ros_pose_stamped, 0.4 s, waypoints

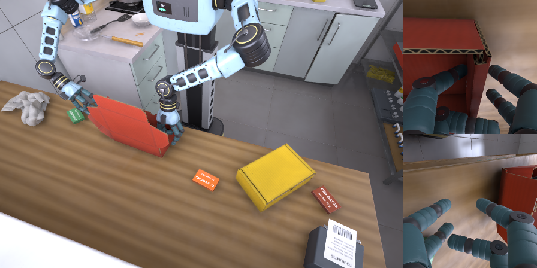R 455 -273 49, 0 71 -71, 0 71 71, 30, tips 18 -31 131, 19 16 131, -19 -19 107, -19 -31 131. L 475 112 37, 32 6 -95, -2 100 5, 24, tips 18 31 131, 19 -10 132, -19 20 81, -19 31 131. Base. Camera 911 418 730, -58 -22 -79, -37 93 1
right_pose: {position: {x: 0.4553, y: -0.2734, z: 0.0487}, orientation: {x: 0.001, y: 0.924, z: 0.383, w: 0.002}}
right_gripper: {position: 0.0305}
right_thumb: {thumb_x: 0.0185, thumb_y: -0.0311, thumb_z: 0.1312}
right_index: {index_x: 0.0186, index_y: 0.0156, index_z: 0.1313}
right_middle: {middle_x: -0.0186, middle_y: -0.0187, middle_z: 0.1068}
right_ring: {ring_x: -0.0186, ring_y: -0.0312, ring_z: 0.1312}
left_pose: {position: {x: 0.4747, y: 0.1118, z: 0.0375}, orientation: {x: -0.006, y: 0.986, z: 0.028, w: 0.161}}
left_gripper: {position: 0.0244}
left_thumb: {thumb_x: 0.0185, thumb_y: 0.0310, thumb_z: 0.1308}
left_index: {index_x: 0.0186, index_y: -0.0097, index_z: 0.1315}
left_middle: {middle_x: -0.0186, middle_y: 0.0197, middle_z: 0.0806}
left_ring: {ring_x: -0.0186, ring_y: 0.0310, ring_z: 0.1309}
base: {forward: 0.0000, left: 0.0000, turn_left: 0.000}

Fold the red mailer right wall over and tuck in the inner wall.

right_pose: {position: {x: 0.4547, y: -0.2506, z: 0.0572}, orientation: {x: 0.001, y: 0.924, z: 0.383, w: 0.001}}
right_gripper: {position: 0.0302}
right_thumb: {thumb_x: 0.0184, thumb_y: -0.0313, thumb_z: 0.1312}
right_index: {index_x: 0.0186, index_y: 0.0155, index_z: 0.1314}
right_middle: {middle_x: -0.0186, middle_y: -0.0213, middle_z: 0.0971}
right_ring: {ring_x: -0.0186, ring_y: -0.0316, ring_z: 0.1312}
left_pose: {position: {x: 0.4746, y: 0.1137, z: 0.0316}, orientation: {x: -0.006, y: 0.987, z: 0.028, w: 0.157}}
left_gripper: {position: 0.0209}
left_thumb: {thumb_x: 0.0181, thumb_y: 0.0314, thumb_z: 0.1304}
left_index: {index_x: 0.0186, index_y: -0.0070, index_z: 0.1305}
left_middle: {middle_x: -0.0186, middle_y: 0.0177, middle_z: 0.0900}
left_ring: {ring_x: -0.0186, ring_y: 0.0304, ring_z: 0.1309}
